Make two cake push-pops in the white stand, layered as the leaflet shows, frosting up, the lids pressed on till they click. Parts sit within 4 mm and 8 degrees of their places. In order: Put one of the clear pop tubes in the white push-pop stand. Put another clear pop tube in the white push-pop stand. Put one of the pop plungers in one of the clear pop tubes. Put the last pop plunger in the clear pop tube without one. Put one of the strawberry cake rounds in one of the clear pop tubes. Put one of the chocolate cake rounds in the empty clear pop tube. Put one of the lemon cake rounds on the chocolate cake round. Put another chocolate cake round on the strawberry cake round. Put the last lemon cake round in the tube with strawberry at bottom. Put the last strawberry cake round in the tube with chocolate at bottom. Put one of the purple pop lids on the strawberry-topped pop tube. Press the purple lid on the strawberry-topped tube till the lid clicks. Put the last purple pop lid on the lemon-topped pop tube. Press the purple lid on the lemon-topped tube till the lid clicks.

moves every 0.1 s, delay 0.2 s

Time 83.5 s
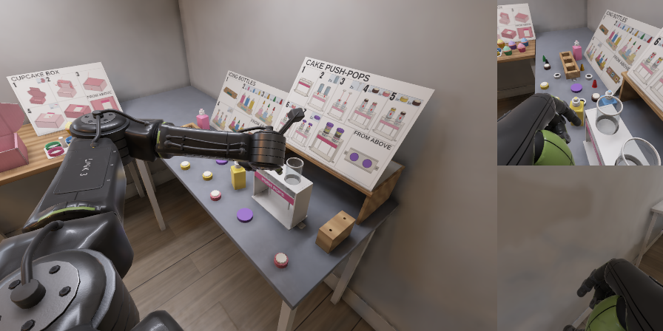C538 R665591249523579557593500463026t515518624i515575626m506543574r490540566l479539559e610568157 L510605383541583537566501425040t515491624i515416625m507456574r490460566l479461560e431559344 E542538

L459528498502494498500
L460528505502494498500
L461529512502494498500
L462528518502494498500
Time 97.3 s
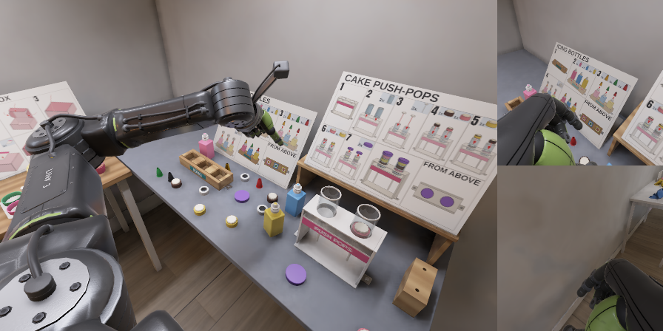C538 R665590249523579557593500463026t515518624i515575626m506543574r490540566l479539559e611568157 L517578383559578520532500405030t515484625i515422625m506457574r490460566l479461560e423558339 E542538

hold
hold
hold
hold
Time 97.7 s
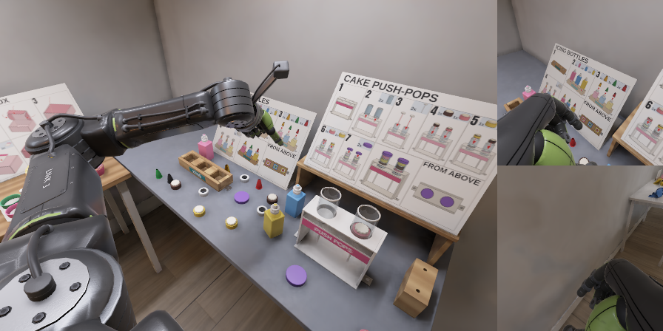C538 R665591249523579557593500463026t515518624i515575626m506543574r490540566l479539559e610568158 L516577384559578520532500405030t515484625i515422625m506457574r490460566l479461560e421558340 E542538

hold
hold
hold
L490506506500494500500t500507500i500493500
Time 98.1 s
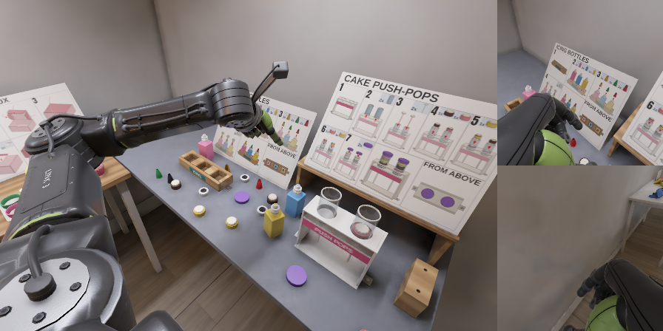C538 R665591249523579557593500463026t515518624i515575626m506543574r490540566l479539559e611568157 L516578384559578520533500405030t515484625i515422625m506457574r490460566l479461560e422558339 E542538

L479515514501488500500
L473520518501484499500
L471521520501482499500
L471521521501482500500
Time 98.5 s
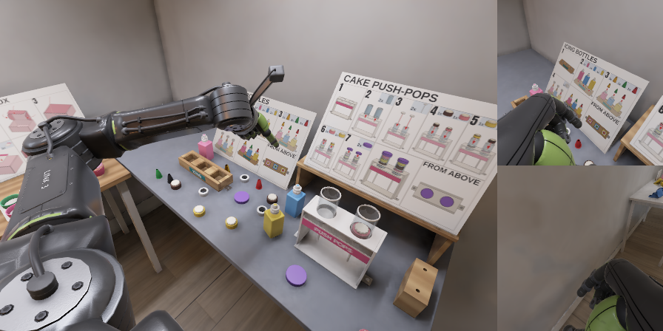C538 R665591249523579557593500463026t515518624i515575626m506543574r490540566l479539559e610568158 L510582388556578527543501410038t515490625i515416625m506457574r490460566l479461560e419559338 E542538

L471522520501482500500
L471522520501482500500
L471521520501482499500
L471521520501482499500
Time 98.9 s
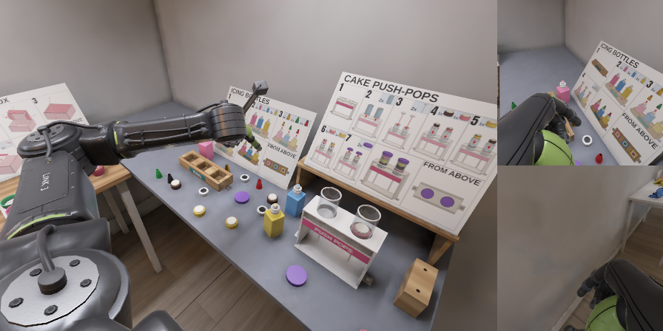C538 R665591249523579557593500463026t515518624i515575626m506543574r490540566l479539559e611568158 L498592398547578542566501425040t515491625i515416625m506457574r490460566l479461560e418561337 E542538

L471522520501482500500
L471522518501482500500
L471522516501482500500
L470522512501481500500e505503503
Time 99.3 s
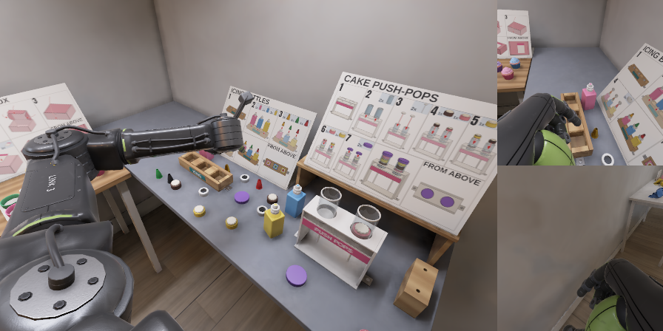C538 R665591249523579557593500463026t515518624i515575626m506543574r490540566l479539559e611568158 L485602408534577554584501446040t515491625i515416625m506457574r490460566l479461560e420563338 E542538

L469523509501481500500
L468522505501482499500
L467524502501482499500
L466524501501482500500
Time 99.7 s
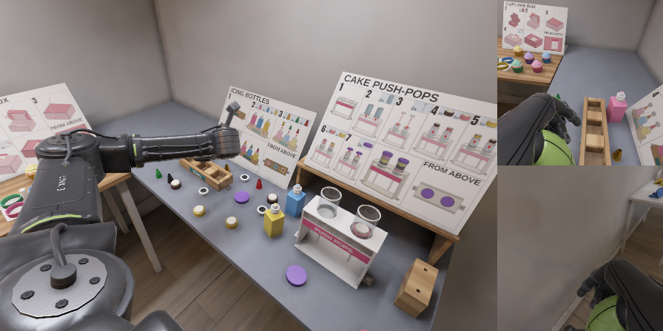C538 R665591249523579557593500463026t515518624i515575626m506543574r490540566l479539559e611568157 L471612413518576563596501471040t515491625i515416625m506457574r490460566l479461560e422565339 E542538

L467524500500482500500
L467524499500482500500
L467524499501482500500e503512499
L467523500501483500500e503524496
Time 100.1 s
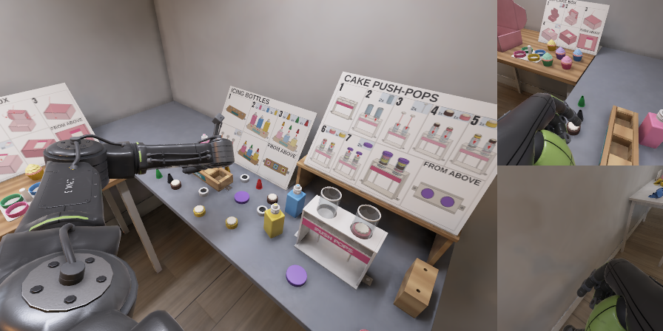C538 R665591249523579557593500463026t515518624i515575626m506543574r490540566l479539559e611568157 L456623414501575566600501498040t515491625i515416625m506457574r490460566l479461560e423569339 E542538

L468522500501483499500e504531494
L471521500501484499500e505528494
L476516500501487500500e507522496
L486509499500493500500e505513498
